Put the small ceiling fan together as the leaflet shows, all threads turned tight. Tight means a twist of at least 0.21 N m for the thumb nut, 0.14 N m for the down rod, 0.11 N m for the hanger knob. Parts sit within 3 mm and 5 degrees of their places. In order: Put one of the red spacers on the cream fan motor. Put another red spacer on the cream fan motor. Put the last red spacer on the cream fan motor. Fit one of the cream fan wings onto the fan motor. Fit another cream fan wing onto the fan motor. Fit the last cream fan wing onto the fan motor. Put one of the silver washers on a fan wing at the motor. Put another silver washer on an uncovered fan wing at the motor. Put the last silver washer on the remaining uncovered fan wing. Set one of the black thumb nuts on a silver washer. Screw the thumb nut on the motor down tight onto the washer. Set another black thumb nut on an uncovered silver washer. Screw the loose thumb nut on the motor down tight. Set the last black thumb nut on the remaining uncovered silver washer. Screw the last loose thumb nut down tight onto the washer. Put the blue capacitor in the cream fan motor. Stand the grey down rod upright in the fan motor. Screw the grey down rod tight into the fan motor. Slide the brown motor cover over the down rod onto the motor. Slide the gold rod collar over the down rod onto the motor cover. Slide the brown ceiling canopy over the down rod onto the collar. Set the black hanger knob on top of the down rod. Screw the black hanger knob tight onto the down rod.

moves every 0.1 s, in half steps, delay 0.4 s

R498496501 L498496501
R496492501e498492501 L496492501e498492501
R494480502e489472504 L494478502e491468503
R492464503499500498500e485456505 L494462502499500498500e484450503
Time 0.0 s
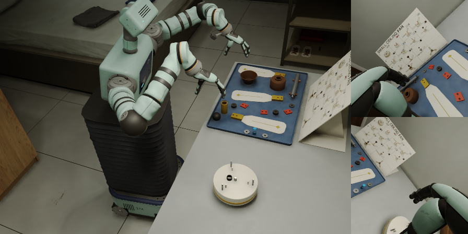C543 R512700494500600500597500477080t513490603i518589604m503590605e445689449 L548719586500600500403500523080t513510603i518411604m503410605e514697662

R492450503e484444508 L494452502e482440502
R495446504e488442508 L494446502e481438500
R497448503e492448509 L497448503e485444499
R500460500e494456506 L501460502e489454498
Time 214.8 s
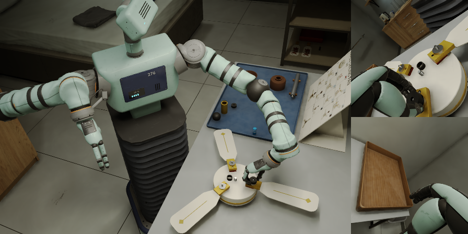C543 R428680407500600500538500408080t513490603i518589604m503590605e350660444 L547763439500600500599500510019t514477604i517445605m504445605e560714509

L500502500500480500500t500501500i500501500m500501500
L500500500499478502500i500499500m500499500
L500498500499482502500t500501500i500498500m500498500
L500496502498486500500t500501500i500498500m500497500
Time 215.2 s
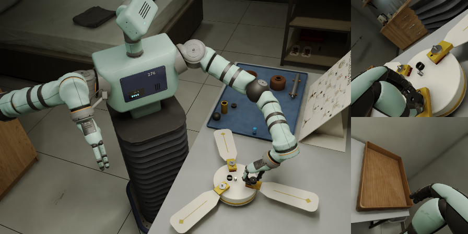C543 R428680407500600500538500408080t513490603i518589604m503590605e350660444 L547763439501600501599499513019t513477604i518445605m504445605e560714510

L500494502498490500500t500502500i499498500m500497500
Lt500507500i499493500m500493500
L499494502500498500500i500492499
Lt499505500i500494500
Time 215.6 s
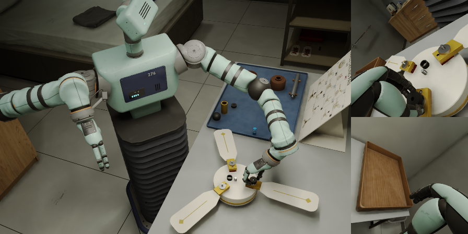C543 R428680407500600500538500408080t513490603i518589604m503590605e350660444 L547763439500600500596500527024t514479605i518442606m503443605e562714514

Lt499502500i501499500
L500498502500494500500t499499500i500502500m500501500
L500498502500460500500m500501500
L500498502500422500500t500496500i500502500m500502500
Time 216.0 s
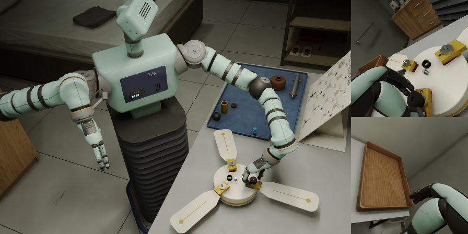C543 R428680407500600500538500408080t513490603i518589604m503590605e350659445 L547762439500600500596500529037t513485605i517435605m503436605e563714515

L500496502498406500500t500491500i500507500m500507500e530488567
L499496502498406500500t500494500m500506501
L499496502498408500500t500493498i500505499m500502499
L498498500498418500500t501485495i500510497m500504498
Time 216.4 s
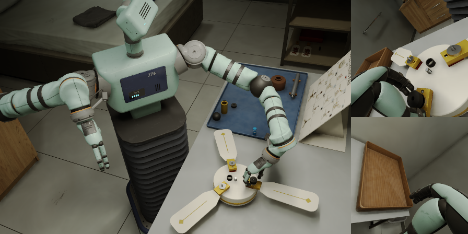C543 R428680407500600500538500408080t513490603i518589604m503590605e350660445 L547762438501600501582499557035t513484605i517437605m503437605e566714522

L498496500499452502500t502476491i499516495m500507497
L498496500t503477491i499515495
L498496500500500500500t505476492i499515496m500506499
Lt505476491i499516495
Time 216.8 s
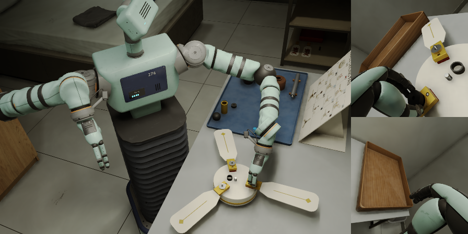C543 R428680407500600500538500408080t513490603i518589604m503590605e350660445 L548762439501600501528499596022t512477604i518442605m503442604e570709531

hold
hold
L500498500t506476491
L500502500
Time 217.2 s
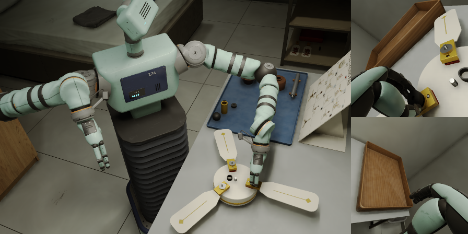C543 R428680407500600500538500408080t513490603i518589604m503590605e350660444 L547762439500600500523500597018t511475604i517443605m503446604e571709532

L498502500500506500500
L498504500500514500500
L498504500500530500500
L498504500500546500500
L498504500500554500500
L497504503500554500500
